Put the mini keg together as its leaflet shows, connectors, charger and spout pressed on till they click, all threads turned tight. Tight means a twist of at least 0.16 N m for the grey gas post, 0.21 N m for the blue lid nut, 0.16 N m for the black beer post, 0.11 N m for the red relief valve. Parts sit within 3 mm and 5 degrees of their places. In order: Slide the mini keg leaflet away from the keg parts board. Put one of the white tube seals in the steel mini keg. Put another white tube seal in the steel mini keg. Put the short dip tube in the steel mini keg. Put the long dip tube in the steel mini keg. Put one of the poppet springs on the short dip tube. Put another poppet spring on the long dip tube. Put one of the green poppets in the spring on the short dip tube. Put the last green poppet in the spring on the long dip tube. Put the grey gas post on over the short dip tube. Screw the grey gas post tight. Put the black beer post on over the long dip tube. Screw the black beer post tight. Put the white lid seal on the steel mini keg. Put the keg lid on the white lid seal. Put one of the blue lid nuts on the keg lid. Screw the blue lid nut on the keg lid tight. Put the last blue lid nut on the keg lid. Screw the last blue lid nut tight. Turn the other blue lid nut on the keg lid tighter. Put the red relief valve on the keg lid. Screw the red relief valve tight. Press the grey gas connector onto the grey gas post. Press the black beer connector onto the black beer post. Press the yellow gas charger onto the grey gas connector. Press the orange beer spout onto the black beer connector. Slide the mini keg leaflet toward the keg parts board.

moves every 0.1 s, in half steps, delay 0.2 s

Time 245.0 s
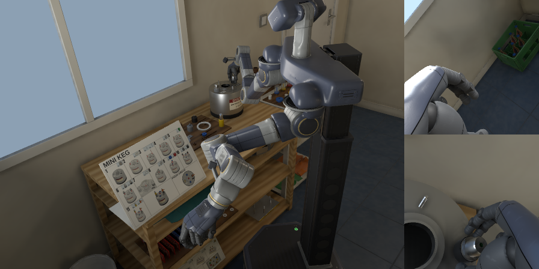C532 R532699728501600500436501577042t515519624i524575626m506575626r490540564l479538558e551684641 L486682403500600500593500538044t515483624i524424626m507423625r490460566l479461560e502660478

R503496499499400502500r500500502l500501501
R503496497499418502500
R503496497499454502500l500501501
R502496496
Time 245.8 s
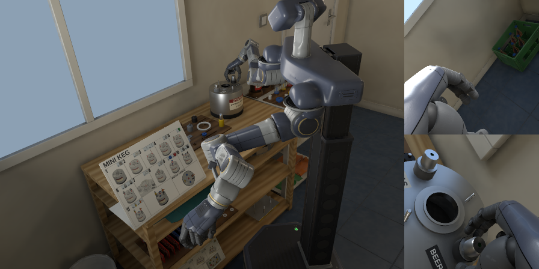C532 R532699728500600500402500519042t515519624i524575626m506575626r490540566l479539559e559667653 L486683403500600500593500538044t515483624i524424626m507423625r490460566l479461560e502660478

R503498499500504500500t500505500i500494500m500494500
R503498497500504500500i500494500
R502498496500504500500t500504500i500494500m500494500
R501498498502506501500t500499500i500494500m500494500
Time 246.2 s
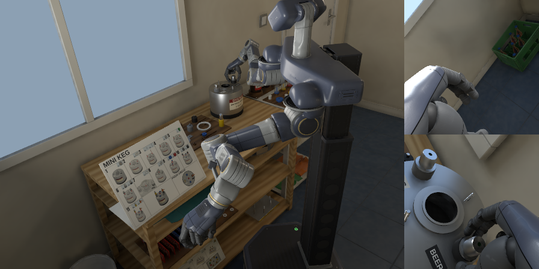C532 R533699728500600500402500521034t515522624i524570626m506571626r490540566l479539559e559668653 L486682403500600500593500538044t515483624i524424626m507423625r490460566l479461560e502660478

Ri500499500m500494500
R503500497500504500500t501507499i499497499m500498499r500500499
R505500498500512500500t502515497i499495498m500497497r500500497l500500498
R505500498500544500500t502517497i499493498m500495497l501500497
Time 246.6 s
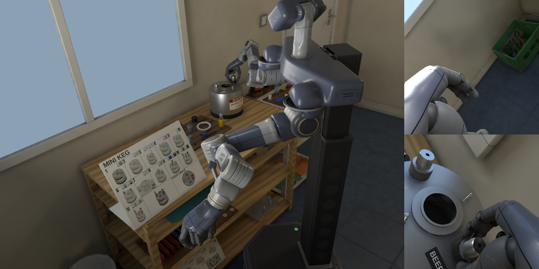C532 R532699728500600500403500525031t514522624i524567626m506568626r490540566l479539559e559669652 L486682403500600500593500538044t515483624i524424626m507423625r490460566l479461560e502660478

R503498499500576500500m500493497r500500497
R501498498500596500500t502515497i499491498m500492498r500500497l501501497
R501498498500604500500t502517496i498490497m499491497r500500497
R501498498500608500500r500500497l500500498
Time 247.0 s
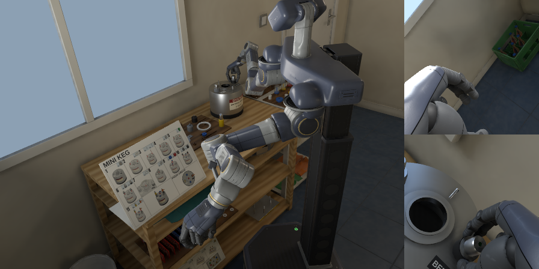C532 R533699728500600500434500575029t514524624i524567625m507568625r490540562l479540555e554681644 L486682403500600500593500538044t515483624i524424626m507423625r490460566l479461560e502660478

R503498499500610500500r500500497l500500498
R503498499500610500500t503517496i499491498l500500498
R501498498500610500500
R501498498500610500500r500501498l500501498e460472510
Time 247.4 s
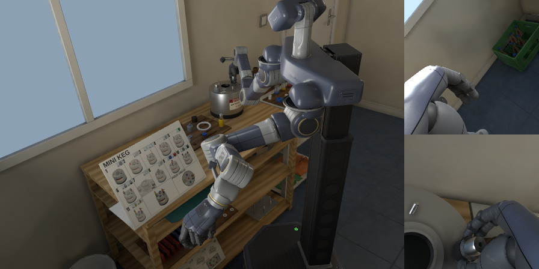C532 R533699728500600500500500600029t514524624i524567625m506568625r490540559l479540553e546687636 L486682403500600500593500538044t515483624i524424626m507423625r490460566l479461560e502660478

R501498498498608499500
R501498498498604499500
R501498498498598499500t504517496r499501499l500501499
R501498498499578497500
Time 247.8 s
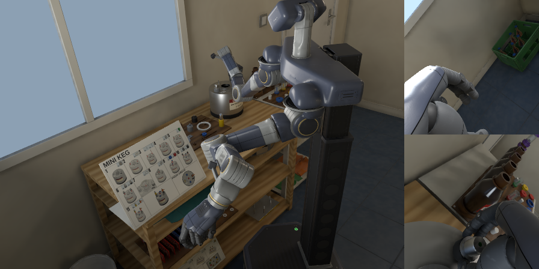C532 R533699728499600500578500562028t513524624i525567626m505567625r491541557l479541551e537678640 L486682403500600500593500537044t515483624i524424626m507423625r490460566l479461560e502660478

R501496498501542498500
Rr500502499
hold
hold
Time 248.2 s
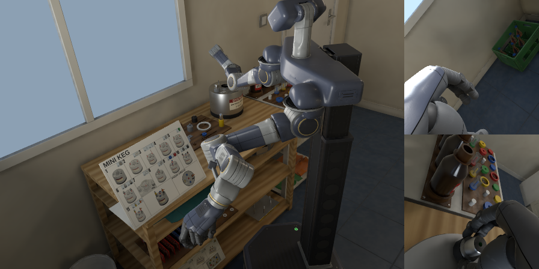C532 R533699728500600501592499539028t513524624i525567626m505568625r490542556l478542551e534668645 L486682403500600500593500538044t515483624i524424626m507423625r490460566l479461560e502660478

R501498498497498501500t503510498i499494499m500495499
R501498498497496501500t500502500i500499500m500499500r500499500
R501498498500494500500t500499500i500501500m500501500
R501498498500486500500t500497500i500502500m500502500
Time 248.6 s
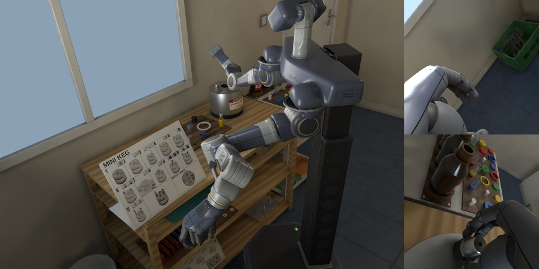C532 R533699728500600500591500541030t513523624i525567626m505568626r490542556l478542551e534668645 L486682403500600500593500538044t515483624i524424626m507423625r490460566l479461560e502660478

R501498498499454502500t500497500i500503500m500503500
R503500499499422502500t500495500i500507500m500505500r500500502l500499501
R503500497500402500500t501497500i499506499m501505499r500499504l500499503
R503498497502394501500r500498507l500499503
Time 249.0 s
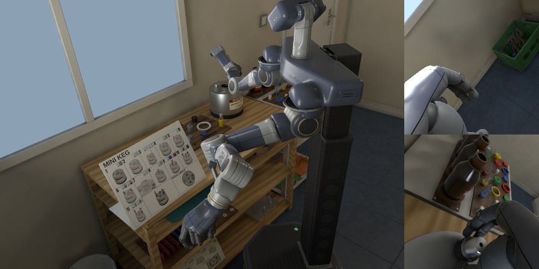C532 R532699728500600499567501575039t513519624i525573626m505573626r490542557l478541551e537677640 L486682403500600500593500538044t515483624i524424626m507423625r490460566l479461560e502660478

R503498497502392501500t502500500m501501500l501499506e546546481
R503498497500390500500r500500504l500500504
R503498499500390500500r500500503l500500503
R503498499502390501500l500500502
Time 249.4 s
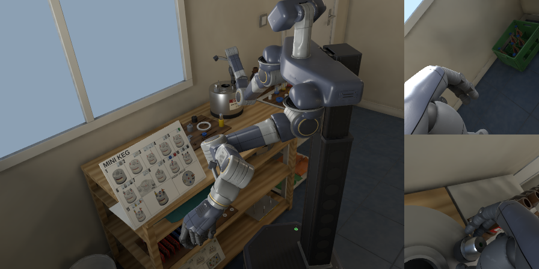C532 R532699727500600499501501600042t515518624i524575625m506575625r490540563l478540557e546687636 L486682403500600500593500538044t515483624i524424626m507423625r490460566l479461560e502660478

R503498499499390502500r500500502
R503498499499390502500
R503498499499394502500
R503498497499402502500l501499501
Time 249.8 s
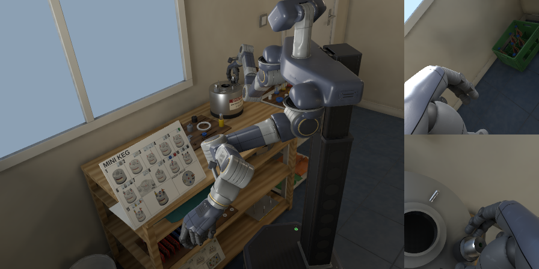C532 R532699728501600501421500561042t515518624i524576625m507575625r490540566l478540559e554682644 L486682403500600500593500538044t515483624i524424626m507423625r490460566l479461560e502660478

R503496497499420502500
R502496496499458502500
R502498496499488502500
R502498496
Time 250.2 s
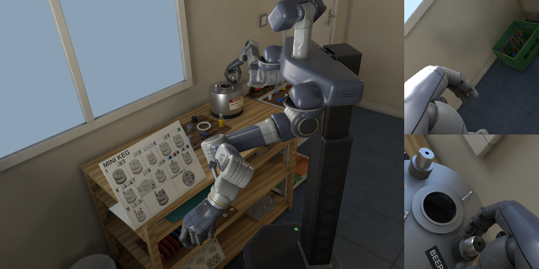C532 R533699728500600500402500519042t515518624i524576625m507575625r490540566l479539560e560668653 L486682403500600500593500538044t515483624i524424626m507423625r490460566l479461560e502660478

hold
hold
hold
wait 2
R502498496500502500500t500505500i500496500m500495500
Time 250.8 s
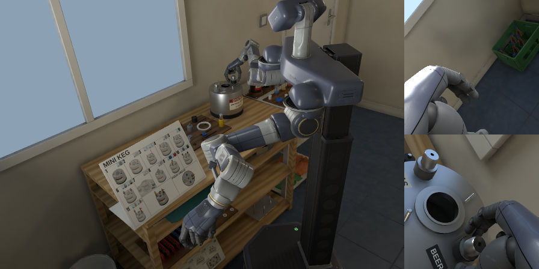C532 R533699728500600500402500519042t515518624i524576625m507575625r490540566l479539560e560667653 L486682403500600500593500538044t515483624i524424626m507423625r490460566l479461560e502660478

R502498496500504500500
R503498499500504500500t500505500i500496500m500495500
R503498499500504500500t500504500i500496500m500495500
R503498499500504500500t500499500i500496500m500495500
R501500498500506500500m500499500
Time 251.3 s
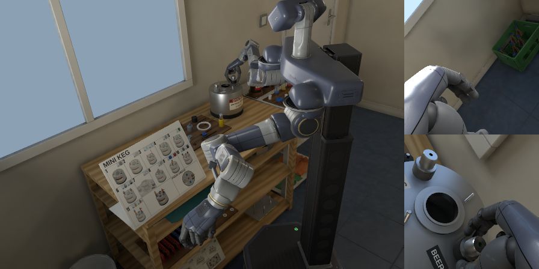C532 R533699728500600500402500521033t515523624i524571625m506570625r490540566l479539560e559668653 L486682403500600500593500538044t515483624i524424626m507423625r490460566l479461560e502660478

Rt500501499i500501500m500498499
R503498497500510500500t500510499i500499500m500496499r500500499l500500499
R503498497500542500500t501515497i499495499m499493497r500500497l500500497
R503498497500578500500t501518496i499492498m499490496
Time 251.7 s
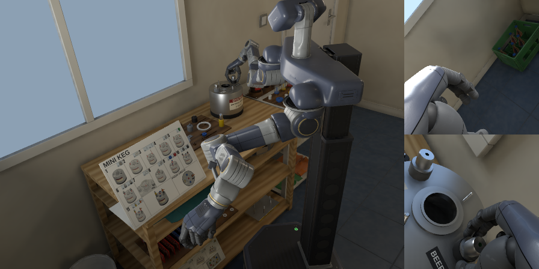C532 R533699728500600500404500527031t515523624i524569625m507568626r490540566l479539559e559670652 L486682403500600500593500538044t515483624i524424626m507423625r490460566l479461560e502660478

R502498496500596500500r500500497l501500497
R501498498500604500500t502516496i499492498m500490497r500500497l501501498
R501498498500608500500r500500497l501501498
R501498498501610498500r500500497l500500498
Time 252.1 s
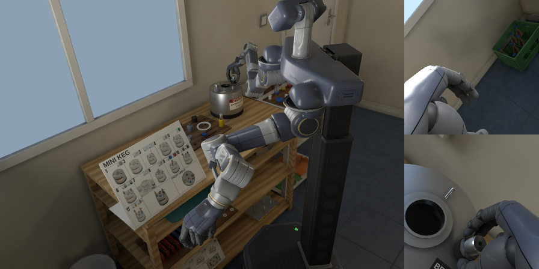C532 R533699727500600500433500575028t514525624i524569625m506568625r490540562l479539556e553684641 L486682403500600500593500538044t515483624i524424626m507423625r490460566l479461560e502660478

R501498498501610498500
R501498498500610500500r500501497l500500498
R501498498498610499500
R501498498498610499500
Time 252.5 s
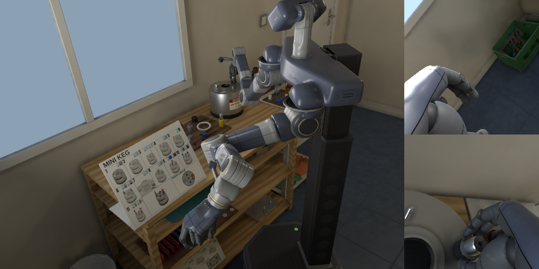C532 R533699727499600500520500598028t514525624i524568625m506568625r491540559l479540553e544687636 L486682403500600500593500538044t515483624i524424626m507423625r490460566l479461560e502660478

R501498498499604497500t503517496r499501498l500501499
R501496498499596497500
R501496498500578500500
R501496498500542500500r500502499l500501499
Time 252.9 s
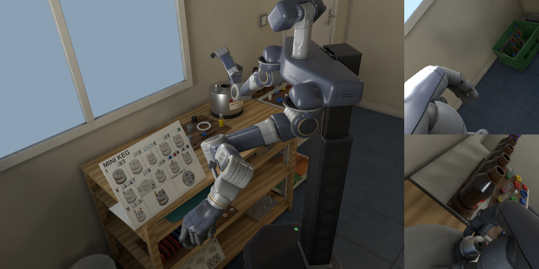C532 R533699727500600500583500556028t514525624i524568625m506567625r490542557l479541552e535674642 L486683403500600500593500537044t515483624i524424626m507423625r490460566l479461560e502660478

hold
R503496497498502499500
hold
R501496498
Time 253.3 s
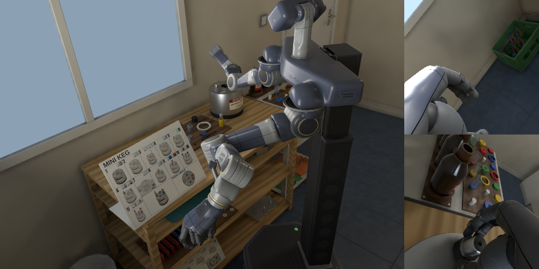C532 R533699727500600501592500539028t515525624i524568625m506568626r490543556l478542551e534668645 L486682403500600500593500538044t515483624i524424626m507423625r490460566l479461560e502660478

hold
hold
R501496498500498500500t502510498i499495499m500494498
R503496499500496500500t500502500i500499500m500499500
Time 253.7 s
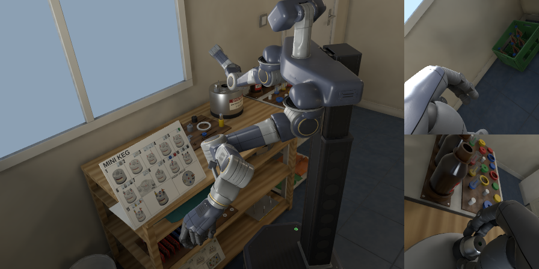C532 R533699727500600500592500539028t515525624i524568625m506567626r490543556l478542551e534668645 L486682403500600500593500538044t515483624i524424626m507423625r490460566l479461560e502660478

R503496499500494500500t500499500i500501500m500501500
R501498498502486501500t500498500i500503500m500503500
R501498498499454502500t500497500i500504500m500504500
R503500499499422502500t500495500i500505500m500506500r500499501l500499501
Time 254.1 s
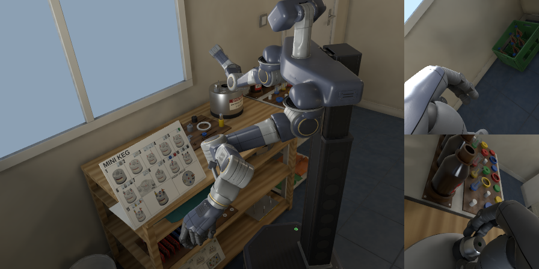C532 R532699728500600500587500549033t515522624i524571625m506570626r490543556l478542551e534670644 L486682403500600500593500538044t515483624i524424626m507423625r490460566l479461560e502660478

R503500497500402500500t500496500i500503500m500505499r500499502
R504498495500394500500t500498500m500503499r500498506l501498505e543562469
R503498497500392500500r500499504l501499504
R503498499502390501500r500499507
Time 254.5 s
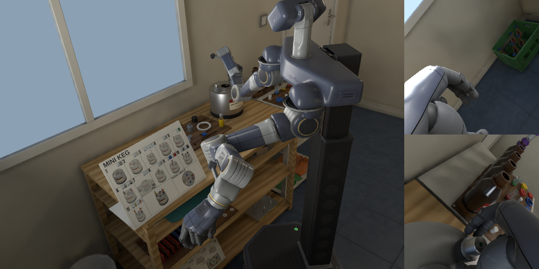C532 R532699727500600499541501591042t515518625i524574625m506576625r490542558l478540553e541684637 L486682403500600500593500538044t515483624i524424626m507423625r490460566l479461560e502660478

R503500499502390501500r500499505l501499503
R503500499500390500500r500499503
R503498499499390502500r500500502l500499502
R503498499499390502500l500500502
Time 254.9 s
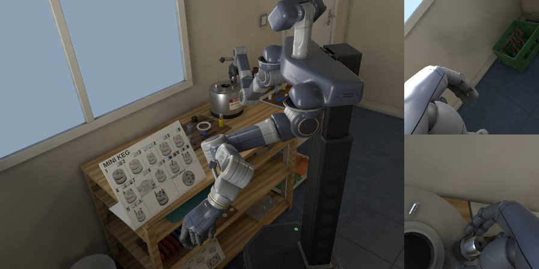C532 R533699727501600500461500592042t515518625i524574625m506576625r490540565l479539557e549686638 L486682403500600500593500538044t515483624i524424626m507423625r490460566l479461560e502660478

R503498499499394502500
R501496498499402502500
R502496496499420502500
R503496495499458502500
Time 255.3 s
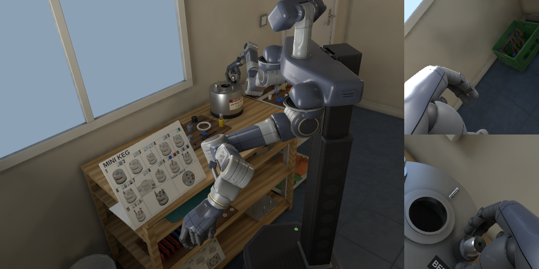C532 R532699728501600500407500537042t515518625i524574625m506576625r490541566l479539559e557673650 L486682403500600500593500538044t515483624i524424626m507423625r490460566l479461560e502660478

R504498495499488502500
hold
hold
R501498498500502500500t500506500i500495500m500495500
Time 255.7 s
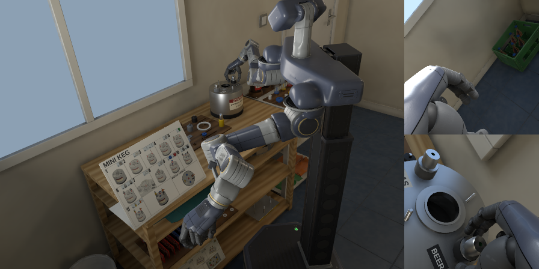C532 R533699727500600500402500519042t515518625i524574625m506576625r490541566l479539559e559668653 L486683403500600500593500538044t515483624i524424626m507423625r490460566l479461560e502660478

R501498498500504500500
R501498498500506500500t500505500
Rt500500499i500496500m500495500
R501498498500504500500i500495500
R503498499500504500500i499500500m500495500
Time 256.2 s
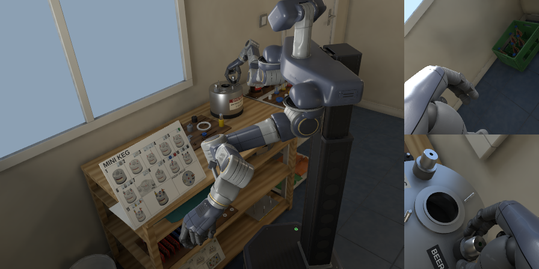C532 R533699727500600500402500522033t515522625i524570625m506570625r490541566l479539559e559669653 L486682403500600500593500538044t515483624i524424626m507423625r490460566l479461560e502660478

R503498497500506500500t501505500i499499500m500500499
R503498497500512500500t501512499i499497499m500498499r500500498l500501498
R503498497500544500500t502516497i499493498m500495498r500500497l501500497
R503498499500580500500t502512497i499494498l501500497
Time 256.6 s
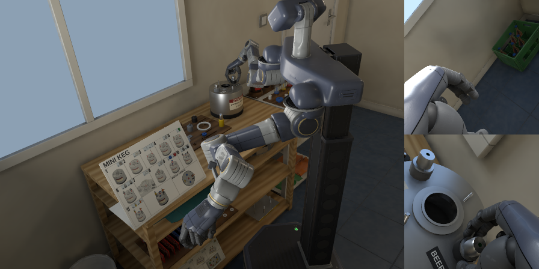C532 R533699727500600500403500526032t515522624i524569626m506569625r490541566l479539559e558671652 L486682403500600500593500538044t515483624i524424626m507423625r490460566l479461560e502660478

R501498498500600500500t502513497i499492498m500493498r500500497l501501498
R501498498500606500500t502514497m500492498r500500497l500500498
R501498498500608500500t502516496i499491498m500491497l500500498
R503498499500610500500t502517496i499490498r500500497l500500498
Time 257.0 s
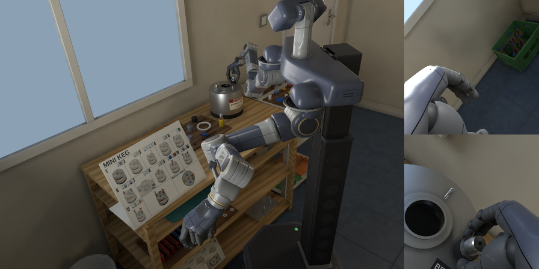C532 R533699727500600500443500582029t514524624i524568625m506569625r490541562l479540555e552685641 L486682403500600500593500538044t515483624i524424626m507423625r490460566l479461560e502660478

R503498497500610500500l500501498
R502498496501610498500i499491498r500500497l500501498
R501498498499610497500
R501498498498608499500
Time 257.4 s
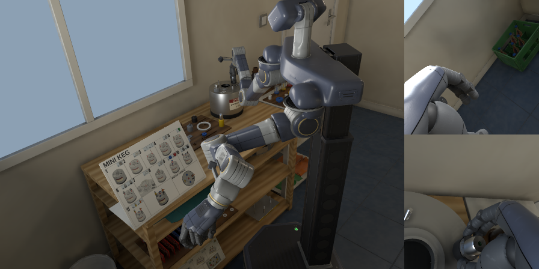C532 R533699727499600500512500599029t514525624i524568625m507568625r490540559l479540553e543687636 L486682403500600500593500538044t515483624i524424626m507423625r490460566l479461560e502660478

R503498499498604499500r499501498l500501499
R503498499498596499500
R503496497501574498500
R503496497501538498500t503517496r500502499
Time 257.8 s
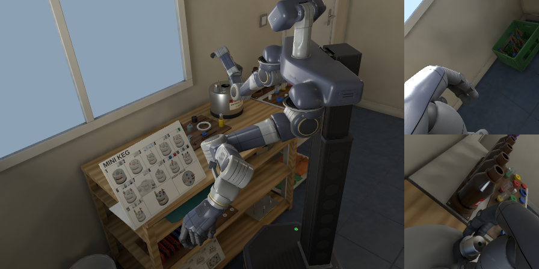C532 R533699727499600500584501554029t514524624i524568625m507568625r490541557l478541551e535673642 L486683403500600500593500537044t515483624i524424626m507423625r490460566l479461560e502660478

Rt503514497i499492498m499493498
Rt502512497i499494498m499494498
hold
hold
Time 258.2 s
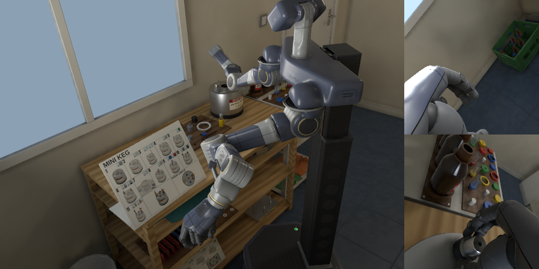C532 R533699727500600500592500539029t515524624i524568625m506568625r490543556l478541551e534668644 L486682403500600500593500538044t515483624i524424626m507423625r490460566l479461560e502660478

Ri499494499
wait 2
Rt501507499i499496499m500497499
R502496496500498500500t500501500i500499500m500499500
R502496496500494500500t500499500i500501500m500501500
R502496496500484500500t500498500i500503500m500503500
R502496496499454502500t500497500i500504500m500504500
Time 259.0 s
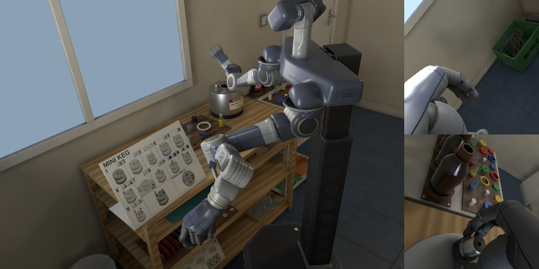C532 R533699727500600500591500541032t515522624i524569626m506569625r490543556l478541551e534669644 L486682403500600500593500538044t515483624i524424626m507423625r490460566l479461560e502660478

R501498498499422502500t500496500i500504500m500504500
R503500499500404500500t500497500i500503500m500504500r500499502l500499502e536574464
R504498500500394500500r500500504
R503498497500390500500r500499503l501498505
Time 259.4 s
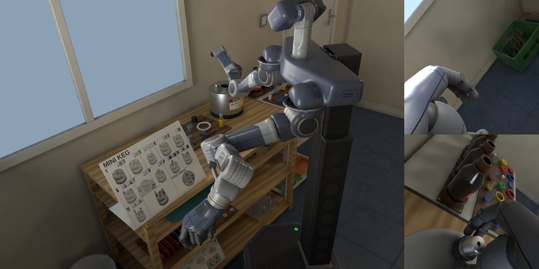C532 R533699727500600500559500581040t515519624i524574626m506573625r490543556l478541552e538681638 L486683403500600500593500537044t515483624i524424626m507423625r490460566l479461560e502660478

R503498497502390501500r500498506l501499503
R503500499501390503500i499501500
R503498499501390503500r500499505l500500502
R503498499499390502500r500500502
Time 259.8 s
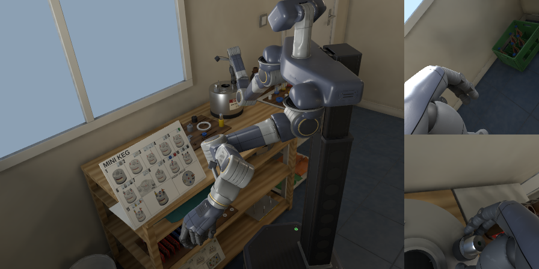C532 R533699727500600500480500598042t515518624i524574626m506575625r490540563l479539556e547687637 L486682403500600500593500538044t515483624i524424626m507423625r490460566l479461560e502660478

R502498501499390502500r500500502l500500502
R502498501499394502500l500500502
R503496499499402502500
R503496497501422503500
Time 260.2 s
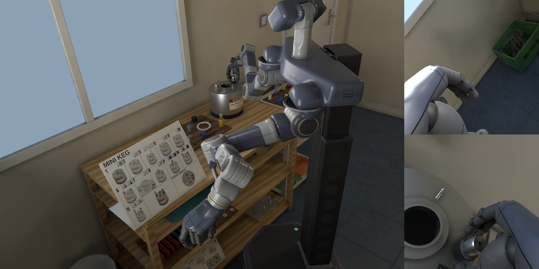C532 R533699727501600500415501553042t515518624i523575626m506575625r490540566l478539558e555678647 L486682403500600500593500538044t515483624i524424626m507423625r490460566l479461560e502660478

R503496495501458503500l501500501
hold
hold
hold
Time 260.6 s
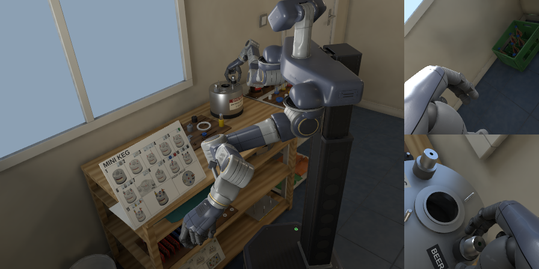C532 R533699727500600500402500519042t515518624i523575626m506575625r490540566l479539559e559668653 L486682403500600500593500538044t515483624i524424626m507423625r490460566l479461560e502660478

hold
hold
R502500501
hold
hold
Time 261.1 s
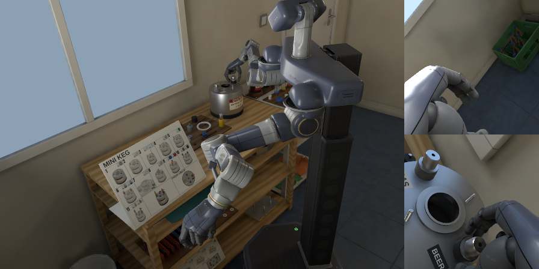C532 R533699727500600500402500519042t515518624i523575626m506575625r490540566l479539560e559668653 L486682403500600500593500538044t515483624i524424626m507423625r490460566l479461560e502660478

R501498498500502500500t500503500i500497500m500498500
R501498498500504500500t500505500i500495500m500495500
R502498496500504500500t500505500i500495500
R503498497500504500500t500505500i500495500m500495500
